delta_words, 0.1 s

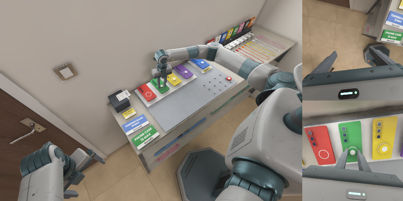R 30 808 696, 0 100 0, 94 0 33, 35. L -283 614 73, 0 100 0, 59 0 81, 128. Base. Camera 866, -5 82 57, 100 6 0

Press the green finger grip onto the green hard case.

R up 3 away 1 tipaway 0 close 10 L right 0 tipaway 0 B500500500
